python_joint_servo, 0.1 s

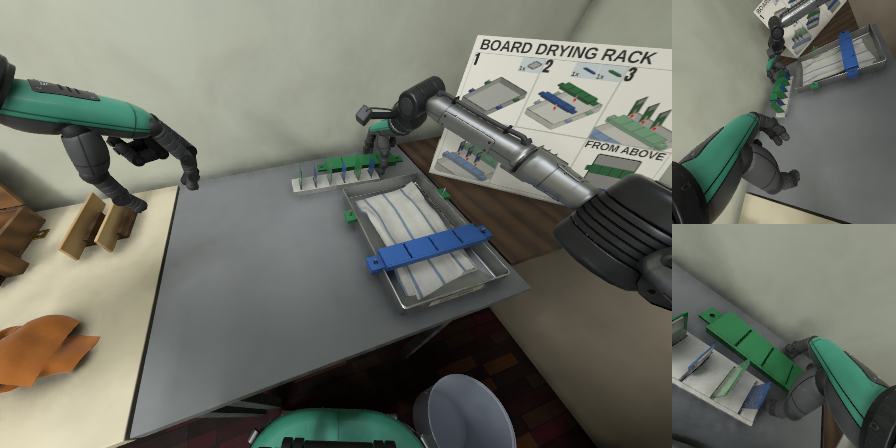R joints 92 22 -69 61 59 -61 20, 746 -92 16, 0 1 -100, 95 30 0, 83, tips 15 7 124, 24 106 124, 7 104 125, -10 40 66, -22 39 59. L joints 117 88 -75 130 105 -72 3, 435 236 177, -1 0 -100, -75 66 1, 48, tips 15 -16 124, 24 -78 126, 7 -78 125, -10 -40 66, -21 -39 59. Torso joints 124. Base. Head 1 32. Camera 215 2 370, 65 2 -76, 2 -100 -1
right.servo_j([1.614, 0.385, -1.208, 1.061, 1.033, -1.064, 0.350])
right.gripper.move(0.083)
right.move_thumb(0.015, 0.007, 0.124)
right.move_index(0.024, 0.106, 0.124)
right.move_middle(0.007, 0.104, 0.125)
right.move_ring(-0.010, 0.040, 0.066)
right.move_little(-0.022, 0.039, 0.059)
left.servo_j([2.040, 1.540, -1.306, 2.267, 1.836, -1.260, 0.060])
left.gripper.move(0.048)
left.move_thumb(0.015, -0.016, 0.124)
left.move_index(0.024, -0.078, 0.126)
left.move_middle(0.007, -0.078, 0.125)
left.move_ring(-0.010, -0.040, 0.066)
left.move_little(-0.021, -0.039, 0.059)
torso.move(0.124)
base.move(0.000, 0.000, 0.000)
head.move(0.025, 0.565)

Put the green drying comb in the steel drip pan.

right.servo_j([1.619, 0.371, -1.206, 1.036, 1.035, -1.060, 0.339])
right.gripper.move(0.071)
right.move_thumb(0.015, 0.017, 0.125)
right.move_little(-0.022, 0.039, 0.060)
left.move_little(-0.021, -0.040, 0.059)
